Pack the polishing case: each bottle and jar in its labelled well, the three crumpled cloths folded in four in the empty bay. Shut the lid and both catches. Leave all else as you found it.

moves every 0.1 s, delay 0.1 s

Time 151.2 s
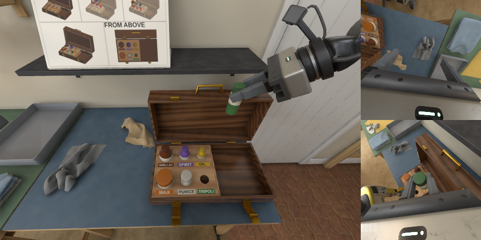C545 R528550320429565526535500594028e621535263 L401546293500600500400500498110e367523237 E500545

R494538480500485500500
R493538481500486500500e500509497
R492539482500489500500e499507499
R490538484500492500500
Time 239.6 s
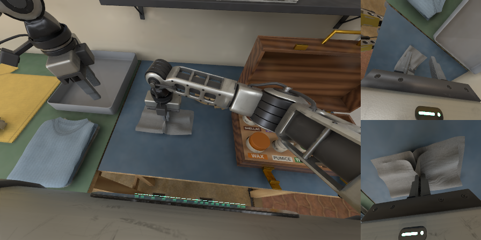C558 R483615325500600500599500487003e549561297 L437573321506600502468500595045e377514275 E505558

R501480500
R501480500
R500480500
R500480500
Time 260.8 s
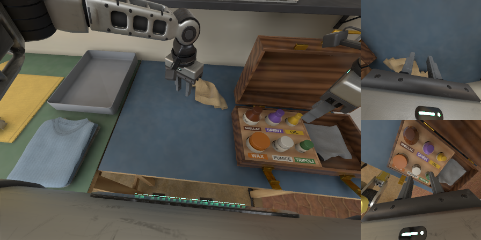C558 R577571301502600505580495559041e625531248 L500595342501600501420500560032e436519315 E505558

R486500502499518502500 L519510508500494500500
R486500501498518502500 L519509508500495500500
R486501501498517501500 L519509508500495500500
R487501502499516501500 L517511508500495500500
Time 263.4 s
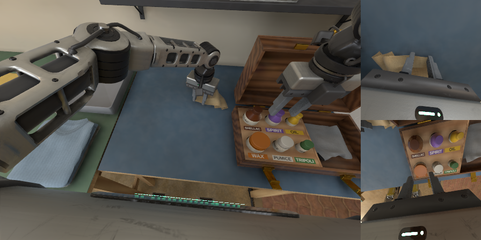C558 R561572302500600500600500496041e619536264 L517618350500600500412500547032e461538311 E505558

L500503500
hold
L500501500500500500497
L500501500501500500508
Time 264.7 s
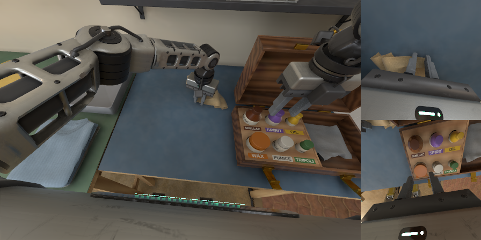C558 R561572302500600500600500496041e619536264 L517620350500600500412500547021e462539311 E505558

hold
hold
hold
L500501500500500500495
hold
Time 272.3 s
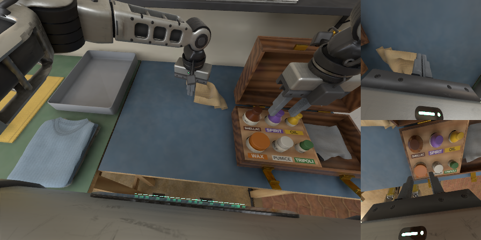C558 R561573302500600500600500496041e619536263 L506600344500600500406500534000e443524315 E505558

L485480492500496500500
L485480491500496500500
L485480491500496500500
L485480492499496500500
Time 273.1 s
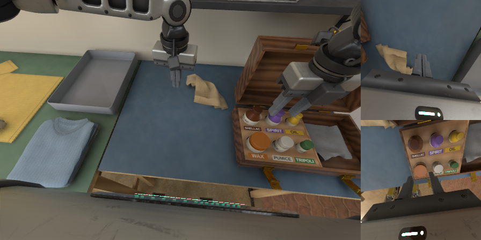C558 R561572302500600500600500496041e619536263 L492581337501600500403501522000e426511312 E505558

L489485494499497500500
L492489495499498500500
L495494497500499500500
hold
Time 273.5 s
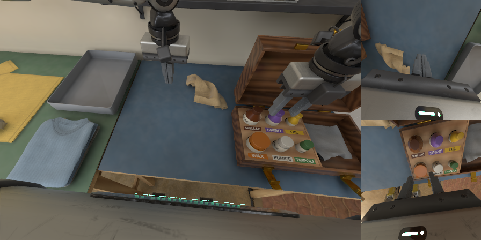C558 R561572302500600500600500496041e619536264 L487575334500600499402500518000e421508310 E505558

hold
L500500500
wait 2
L501501501500502500500
L503503502500504500506
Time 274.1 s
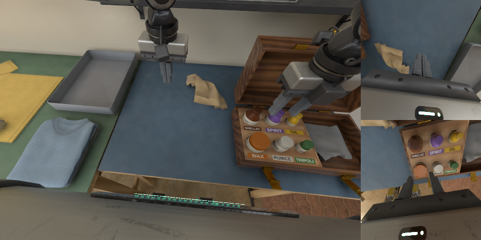C558 R561572302500600500600500496041e619536264 L487574334500600500402500518000e420507309 E505558

L505506504500508500500
L507508506500511499507
L509510507501515499500
L510512508501517499500
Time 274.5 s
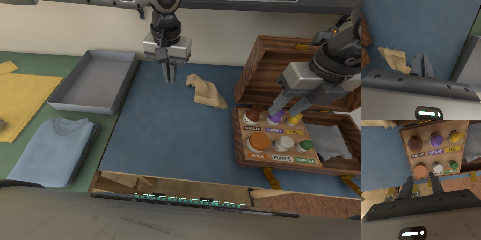C558 R561572302500600500600500496041e619536264 L489577336501600500405501531007e422509311 E505558

L511512508501518500500e512506504
L511512508500518500505e513506504
L511512508500518499500
L510512508501517499503
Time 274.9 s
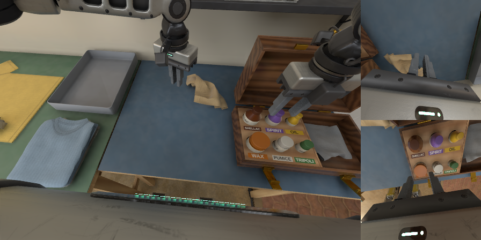C558 R561572302500600500600500496041e619536264 L494583339501600500417501556012e427513313 E505558

L510512508501517499500
L511512508501518499503
L511512509501518499500
L511512509501518499503
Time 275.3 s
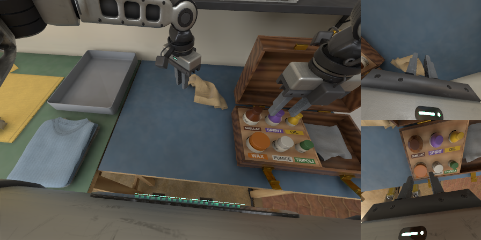C558 R561572302500600500600500496041e619536264 L499588343503600500435502576018e432518314 E505558

L511512508501518499500
L511512508500518499503
L510512508500517499500e513508501
L510512508501517499503e514507501
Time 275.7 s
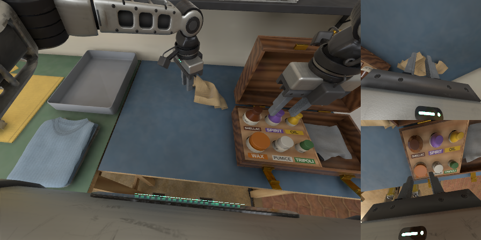C558 R561572302500600500600500496041e619536264 L503593347505600500458502591024e437523315 E505558

L510512508501518499500e514508501
L511512508501518499503
L511512508501518499500
L511512508501518500503
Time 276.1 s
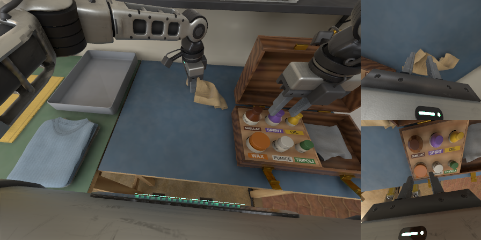C558 R561572302500600500600500496041e619536264 L508599350506600499484502599030e444526315 E505558

L510512508501517500500
L510513508501517499500
L509513507501515499500
L508513506500513499503
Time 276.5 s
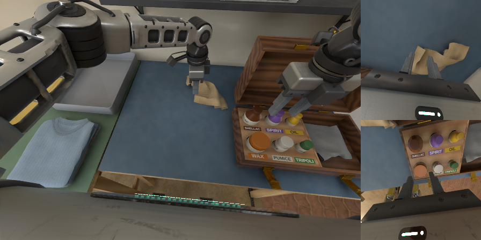C558 R561572302500600500600500496041e619536264 L512604354506600499510501599033e451532314 E505558

L506514505500509499500
L504516503501505500500
L503517502
L502517502
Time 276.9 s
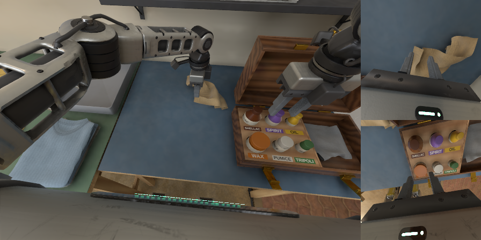C558 R561572302500600500600500496041e619536264 L515611355506600498522500598036e457537313 E505558

L502516501
L501513500500500500500
L501509500
L501505501
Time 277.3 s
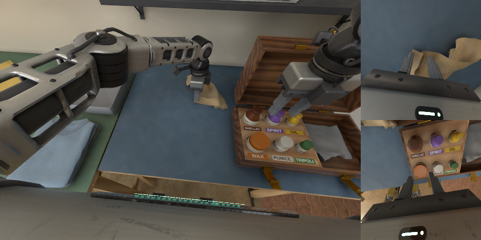C558 R561572302500600500600500496041e619536264 L516617356506600498522500598036e460541311 E505558

hold
L500501500
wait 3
L500502500
L501503500
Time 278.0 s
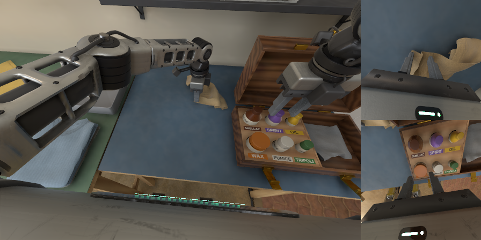C558 R561572302500600500600500496041e619536263 L516618356506600498522500598036e461542311 E505558

L501503500
hold
L500501500
L500502500500500500495
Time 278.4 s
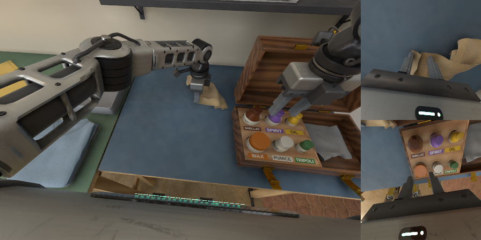C558 R561572302500600500600500496041e619536263 L516619356506600498522500598036e462543310 E505558

hold
L500502499
hold
L500503499500500500495
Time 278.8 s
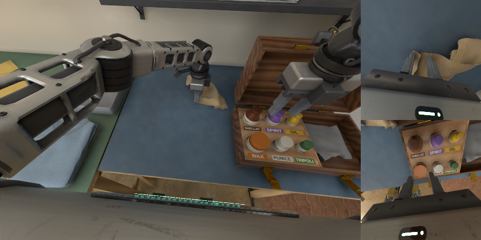C558 R561572302500600500600500496041e619536264 L516620356506600499522500598031e462543310 E505558

hold
hold
hold
L500504500499500500495
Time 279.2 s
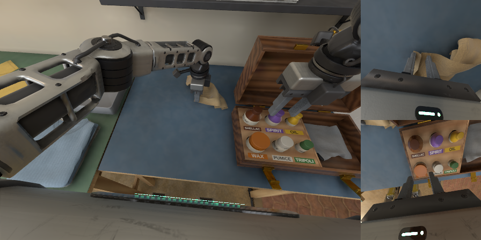C558 R561572302500600500600500496041e619536264 L516620356506600499522500598026e462543310 E505558

hold
L500503499500500500495
hold
L500504499499500500494
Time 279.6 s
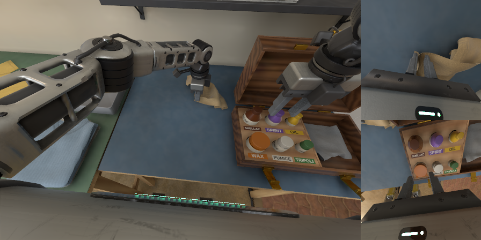C558 R561572302500600500600500496041e619536264 L516620356506600499522500598017e462543310 E505558

hold
L500503500500500499494
L500504499500500499494
L499504500
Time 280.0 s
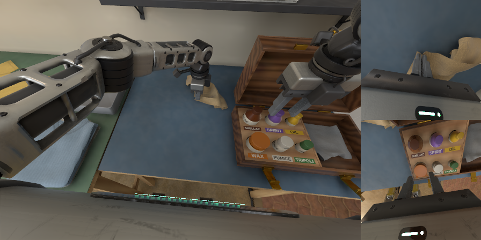C558 R561572302500600500600500496041e619536264 L516620356507600499522500598002e462543310 E505558

L499503500
hold
hold
hold
L499504500
hold
hold
L499503500
hold
hold
hold
L499504500
hold
hold
L499503500
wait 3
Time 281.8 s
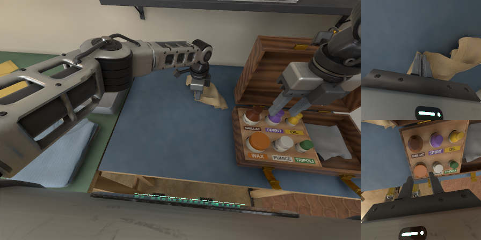C558 R561572302500600500600500496041e619536264 L516620356507600499522500598002e462543310 E505558

L499504500
hold
hold
L499503500
hold
hold
L499504500
hold
L499503500
hold
hold
L499504500
hold
hold
L499503500
hold
hold
L499504500
hold
hold
L499503500
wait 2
L499504500
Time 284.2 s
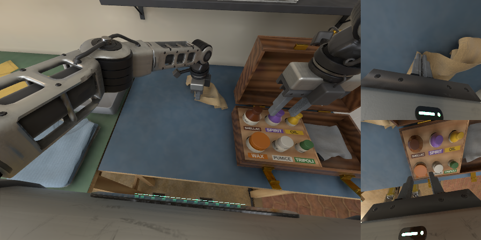C558 R561572302500600500600500496041e619536264 L516620356507600499522500598002e462543310 E505558

hold
hold
L499503500
hold
hold
L499504500
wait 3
L498501499
L496499498
L494494497
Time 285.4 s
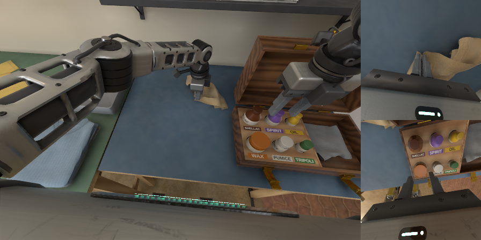C558 R561572302500600500600500496041e619536264 L516620356507600499522500598002e461543310 E505558

L493489496500499500500
L491485495
L490483494500499500500
L490482494500498500500
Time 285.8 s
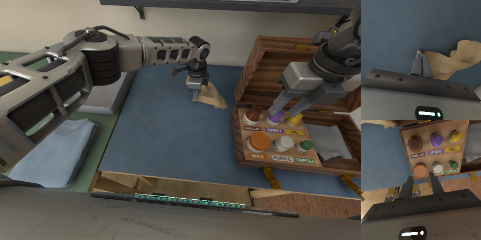C558 R561572302500600500600500496041e619536263 L513615354507600499521500598002e454540313 E505558

L490483494
L489484494499499501500
L489484494499499500500
L489483493500499500500
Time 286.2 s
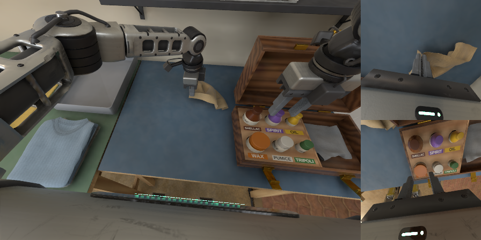C558 R561572302500600500600500496041e619536263 L508608351506600499519500598002e446535314 E505558

L488483493500499500500e484485502
L486484492499498500500
L485485490
L484485489500499500500
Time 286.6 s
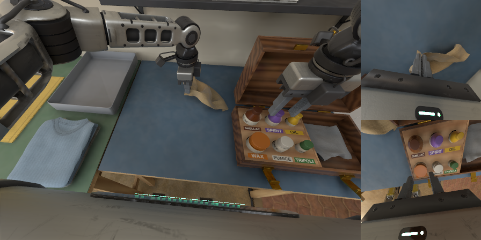C558 R561572302500600500600500496041e619536263 L503601348507600499517500599002e438530315 E505558

L483484489500499500500
L483485489500498500500
L483485489
L483485489499499500500
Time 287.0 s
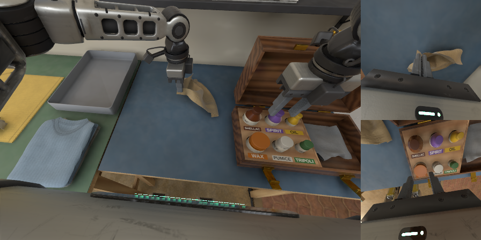C558 R561572302500600500600500496041e619536263 L496594343507600499514500599002e428525314 E505558

L483485489499499500500
L483486489499498501500
L483485489
L483485489500499500500
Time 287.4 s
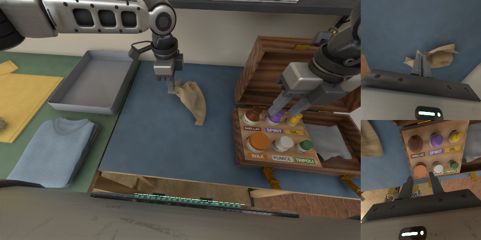C558 R561572302500600500600500496041e619536263 L488587338507600499512500599002e419522311 E505558

L483485489500499500500
L485486490500499500500e484490492
L487489491500499500500e487491493
L491492494500499500500
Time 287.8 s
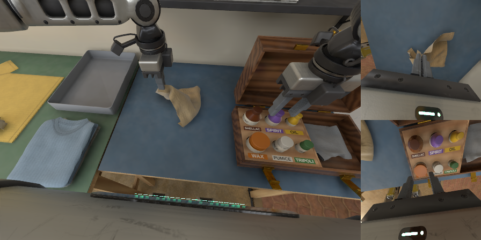C558 R561572302500600500600500496041e619536263 L481580333507600499511500599002e411518308 E505558

L494495496
L497498498
hold
hold
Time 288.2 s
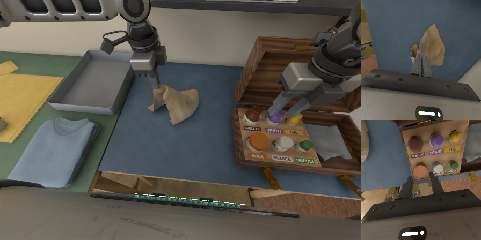C558 R561573302500600500600500496041e619536263 L478578331507600500510500600002e407516306 E505558

hold
hold
hold
hold
